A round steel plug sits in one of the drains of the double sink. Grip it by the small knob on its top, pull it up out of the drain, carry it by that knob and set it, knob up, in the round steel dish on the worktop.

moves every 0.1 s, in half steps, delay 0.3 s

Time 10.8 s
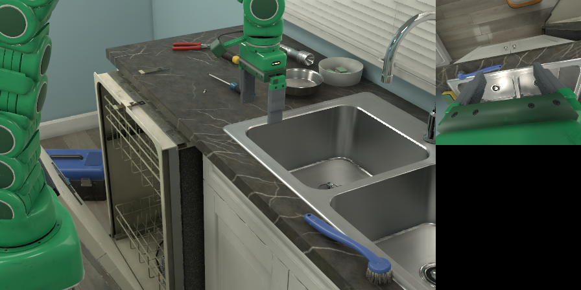C529 R514636532500600500453500588094e449552536

hold
R507504511
R514512527502500498500
R525522548501500496500
R535528562503502493500
R540536575505502493500
R544540586506502490500
R550542591506502488500
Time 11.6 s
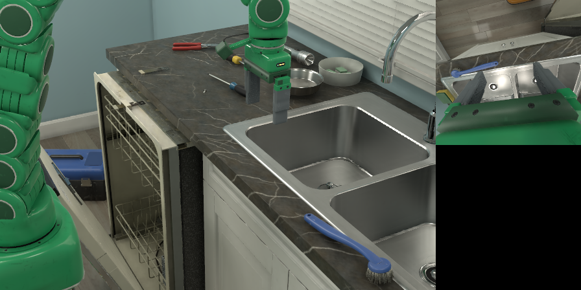C529 R521641544503600501454500589094e453555541

R552544593507502486494
R550544595507502486500
R550542595509504484485
R550542593509504484500
R550542593509502484491
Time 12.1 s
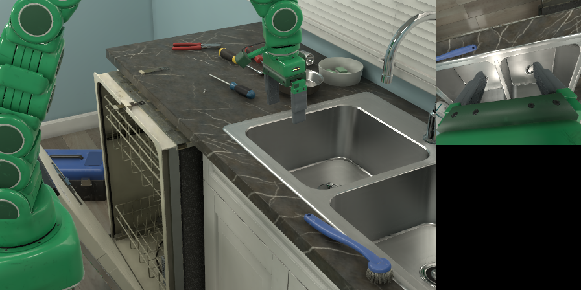C529 R533652566512599505456501590088e462562555

R550546591507502486500
R550548591507502486491
R549550589509502486500
R548554585509502486490
R545566580508502488500
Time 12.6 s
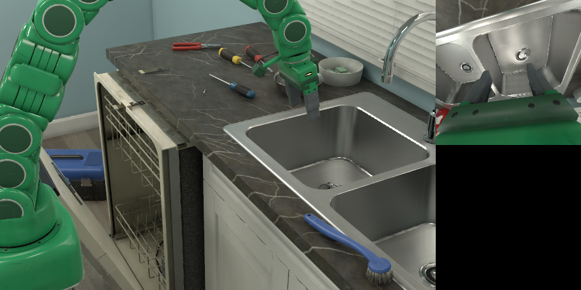C529 R547664591524596510458501591061e471572570

R541574573506502488500
R537582565504502491500
R533592556
R526598543
R522604532
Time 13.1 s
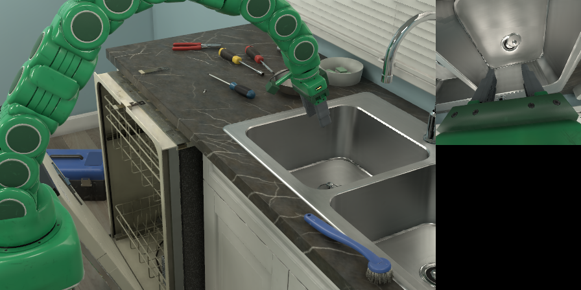C529 R559683612533593514460500591051e481587583

R516608523
R511606514
R508598506
R504578501
R502558502
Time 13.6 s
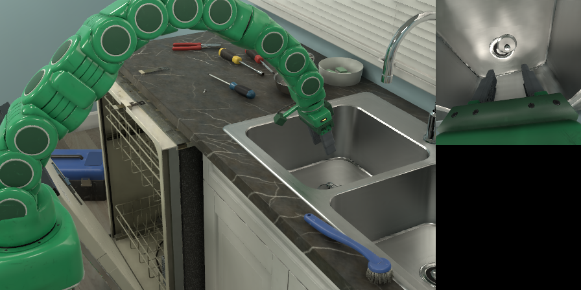C529 R565713620533593515460500592051e492607591

R502542500
R500524498
hold
hold
hold
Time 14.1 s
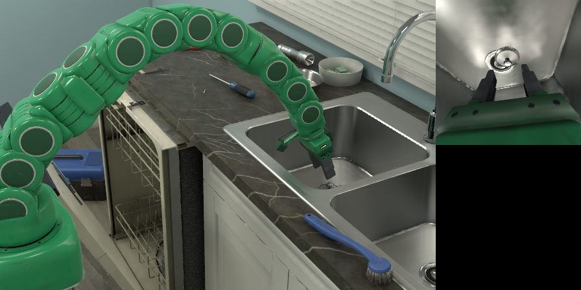C529 R565725621534593515460500592051e496617593

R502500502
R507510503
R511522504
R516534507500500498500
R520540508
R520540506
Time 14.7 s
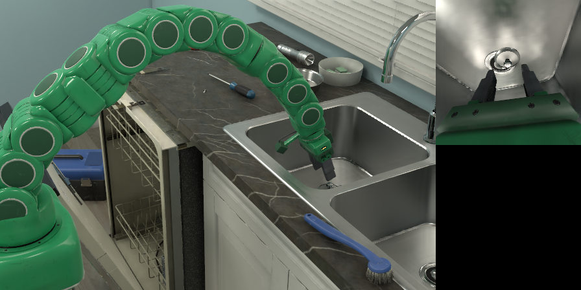C529 R567727621534593515460500592051e498620593

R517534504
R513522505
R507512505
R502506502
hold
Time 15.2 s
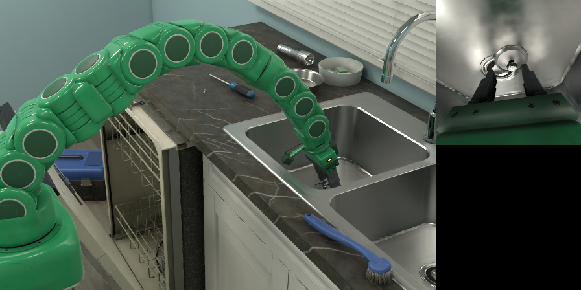C529 R571736623534593515460501592051e502629594

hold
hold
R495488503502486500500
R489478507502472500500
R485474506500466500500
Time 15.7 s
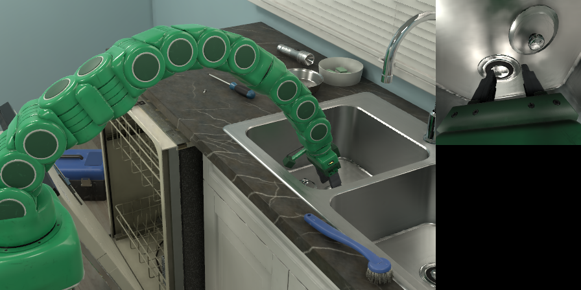C529 R572737623535593515459500591051e503630594

R481474508500466500500
R477478509500466500500
R473484508498468500500
R469492507498468502500
R469498507500466502500
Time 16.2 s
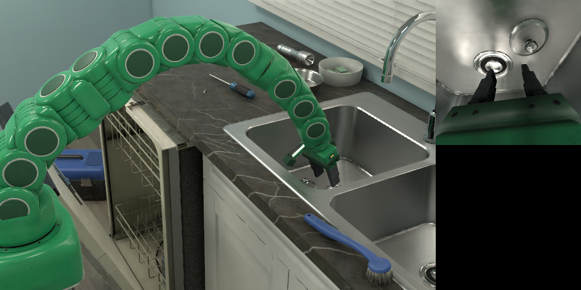C529 R567731625529592525435500576051e503623589

R469502507500466502500
R469504509500468502500
R471510509500468500500
R475516506500468500500
R480522504500480500500
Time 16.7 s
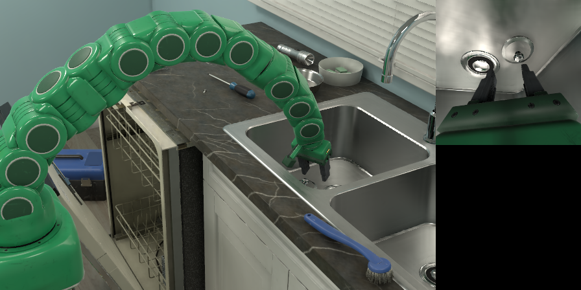C529 R558730628519592533413500550051e502621585

R488526503
R494524501
R498516500
R500508500
hold
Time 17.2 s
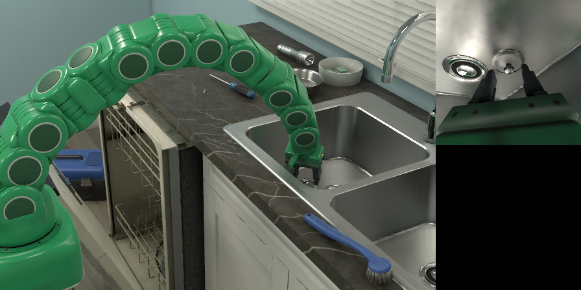C529 R555736629515592535408500539051e504625584

hold
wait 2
R500500500500500500460
R500500500500500500460
R500500500500500500460
R500498500500500500467
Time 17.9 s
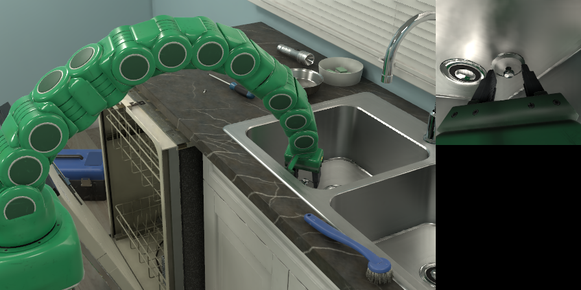C529 R555737629515592535408500539051e504626584

hold
hold
R500500500
hold
hold
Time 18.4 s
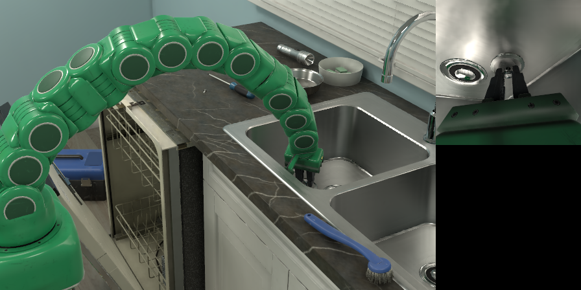C529 R555737629515592535408500539019e504626584

R500484500
R500468500
R500448498
R500432498
R500410498
R500392498e471424498
R500384498
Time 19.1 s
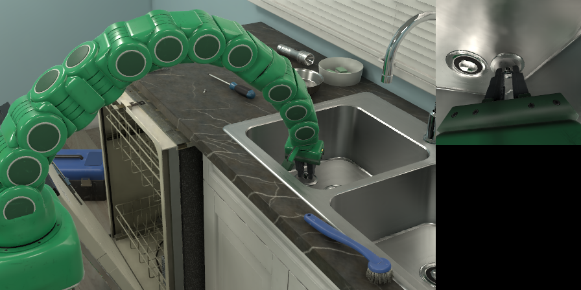C529 R554725628515592535408500539019e501618583

R500388502500504502500
R499386513500508502500
R499390523498512502500
R498400544498514502500
R499410566500516500500
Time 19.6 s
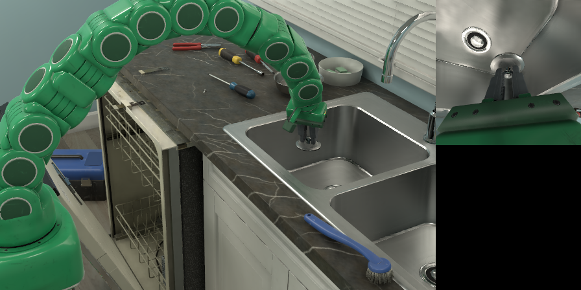C529 R554694630517593534410500543019e492598583

R495434587502518500500
R498456601502518500500
R496478610500518500500
R495494614502518500500
R495504614502518500500
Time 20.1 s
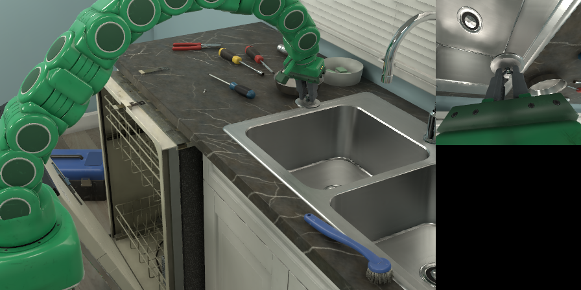C529 R554676650521593530418500557019e485591596

R495504614502518500500
R495510606502516500500
R497508597502514500500
R498510582502510500500
R496506573502506498500
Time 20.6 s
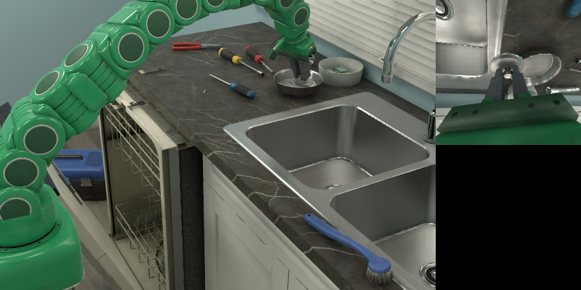C529 R553676677525593526428501569019e485604616

R499506558502504498500
R497504542502504500500
R501504522
hold
R500502500
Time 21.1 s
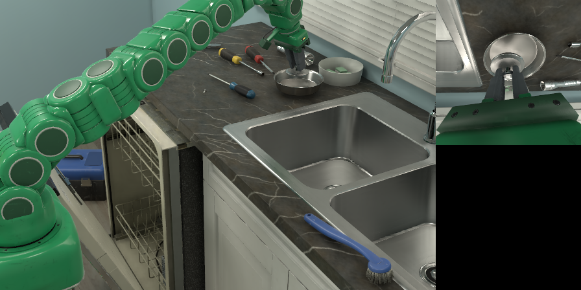C529 R552677695527593525433500574019e489619628

hold
hold
R500510502
R501524506
R504538509
R505548511
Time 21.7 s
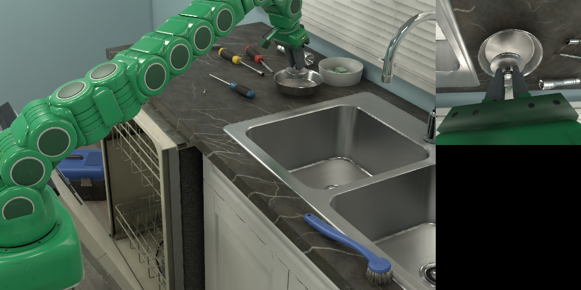C529 R553678696527593525433500574019e489620629

R505546513502498498500
R505536511
R501524506
R498514502
R500504502
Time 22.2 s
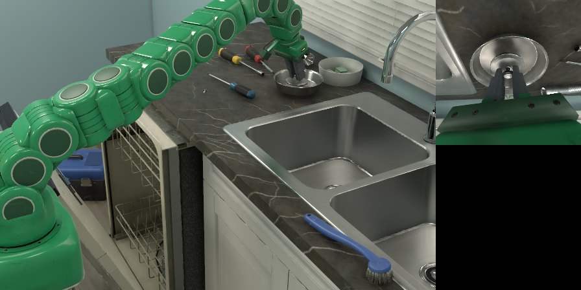C529 R554689698528593525432500573019e490628631

hold
hold
R500500500
hold
hold
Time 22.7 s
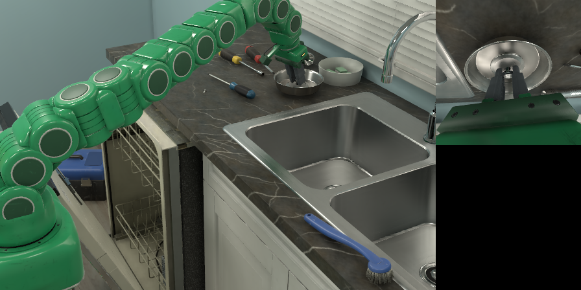C529 R554691699528593526432500573019e490628631

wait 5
R500500500500500500526
hold
hold
hold
hold
R498488498
R492474494
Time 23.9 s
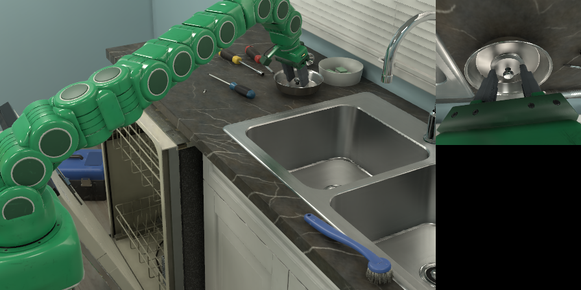C529 R554691699528593526432500573045e490628631

R487458489
R482444484500500500527
R474434477
R469428470498500502540
R466432467498500502540
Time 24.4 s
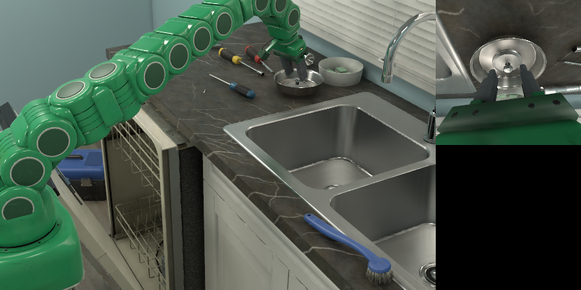C529 R551681696528592526432500573045e487619629

R468440466498500500540
R473454473498500500540
R479466480
R487482487
hold
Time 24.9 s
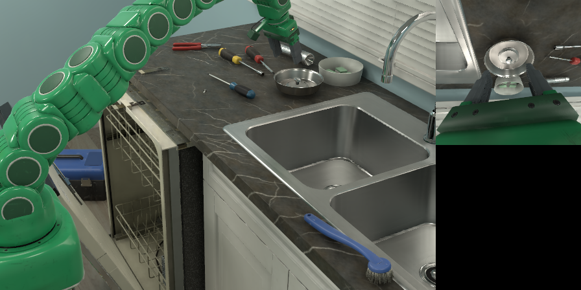C529 R542666688528592526432500573090e477599623

hold
hold
hold
hold
hold
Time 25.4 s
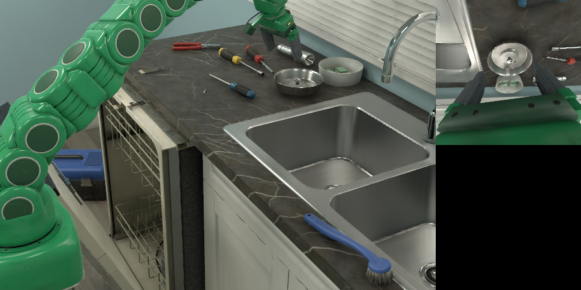C529 R541664687528593525432500573094e475597622

hold
hold
hold
hold
hold
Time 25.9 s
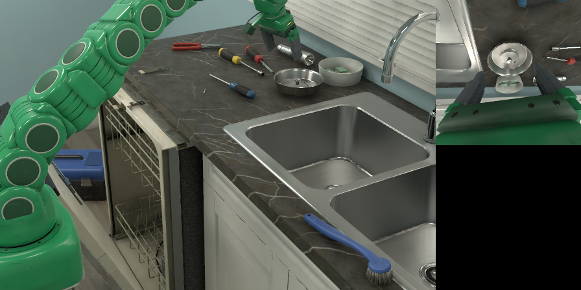C529 R541664687528593525432501573094e475597622

hold
hold
hold
hold
hold
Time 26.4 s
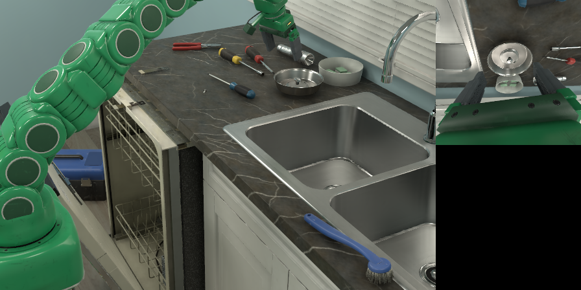C529 R541664687528593525432501573094e475597622

done
